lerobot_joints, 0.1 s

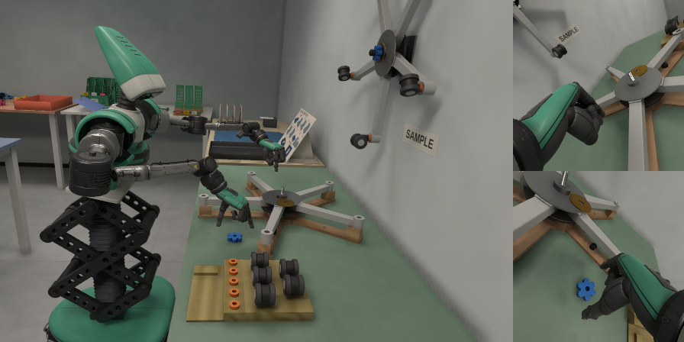R joints 93 85 -89 127 54 -61 57, 491 -303 59, 0 0 -100, 100 -8 0, 65, tips 15 -7 124, 15 102 125, 7 43 74, -10 40 66, -21 39 60. L joints 86 40 -70 88 79 -40 1, 664 42 144, 23 -29 -93, -68 64 -37, 0, tips 21 -44 80, 18 -48 125, 6 -44 74, -10 -40 66, -22 -39 60. Torso joints 171. Base. Camera 451 -1355 590, 9 95 -31, 100 -7 6
{"right_j1.pos": 93.3, "right_j2.pos": 85.0, "right_j3.pos": -89.2, "right_j4.pos": 127.5, "right_j5.pos": 53.8, "right_j6.pos": -60.6, "right_j7.pos": 56.9, "right_grip.pos": 68, "right_thumb_x.pos": 15.3, "right_thumb_y.pos": -7.4, "right_thumb_z.pos": 124.1, "right_index_x.pos": 15.1, "right_index_y.pos": 102.0, "right_index_z.pos": 124.9, "right_middle_x.pos": 6.6, "right_middle_y.pos": 43.1, "right_middle_z.pos": 73.7, "right_ring_x.pos": -9.9, "right_ring_y.pos": 40.4, "right_ring_z.pos": 65.8, "right_little_x.pos": -21.1, "right_little_y.pos": 39.5, "right_little_z.pos": 59.6, "left_j1.pos": 86.4, "left_j2.pos": 39.6, "left_j3.pos": -70.1, "left_j4.pos": 87.6, "left_j5.pos": 79.2, "left_j6.pos": -40.1, "left_j7.pos": 1.2, "left_grip.pos": 0, "left_thumb_x.pos": 21.3, "left_thumb_y.pos": -43.8, "left_thumb_z.pos": 80.4, "left_index_x.pos": 17.5, "left_index_y.pos": -47.8, "left_index_z.pos": 124.6, "left_middle_x.pos": 6.0, "left_middle_y.pos": -43.6, "left_middle_z.pos": 74.2, "left_ring_x.pos": -9.7, "left_ring_y.pos": -39.8, "left_ring_z.pos": 66.4, "left_little_x.pos": -22.3, "left_little_y.pos": -39.1, "left_little_z.pos": 60.1, "t1.pos": 171.3, "forward.pos": 0.0, "left.pos": 0.0, "turn_left.pos": 0.0}

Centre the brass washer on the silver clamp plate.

{"right_j1.pos": 93.3, "right_j2.pos": 85.0, "right_j3.pos": -89.2, "right_j4.pos": 127.5, "right_j5.pos": 53.8, "right_j6.pos": -60.6, "right_j7.pos": 56.9, "right_grip.pos": 73, "right_thumb_x.pos": 15.3, "right_thumb_y.pos": -12.2, "right_thumb_z.pos": 122.4, "right_index_x.pos": 15.0, "right_index_y.pos": 105.6, "right_index_z.pos": 123.5, "right_middle_x.pos": 6.6, "right_middle_y.pos": 43.1, "right_middle_z.pos": 73.8, "right_ring_x.pos": -10.0, "right_ring_y.pos": 40.3, "right_ring_z.pos": 65.3, "right_little_x.pos": -20.8, "right_little_y.pos": 39.5, "right_little_z.pos": 59.7, "left_j1.pos": 86.4, "left_j2.pos": 39.6, "left_j3.pos": -70.1, "left_j4.pos": 87.6, "left_j5.pos": 79.2, "left_j6.pos": -40.1, "left_j7.pos": 1.2, "left_grip.pos": 0, "left_thumb_x.pos": 20.7, "left_thumb_y.pos": -44.6, "left_thumb_z.pos": 80.5, "left_index_x.pos": 17.5, "left_index_y.pos": -47.9, "left_index_z.pos": 124.8, "left_middle_x.pos": 6.6, "left_middle_y.pos": -43.9, "left_middle_z.pos": 74.4, "left_ring_x.pos": -9.7, "left_ring_y.pos": -40.2, "left_ring_z.pos": 66.8, "left_little_x.pos": -22.1, "left_little_y.pos": -38.2, "left_little_z.pos": 60.3, "t1.pos": 171.3, "forward.pos": 0.0, "left.pos": 0.0, "turn_left.pos": 0.0}
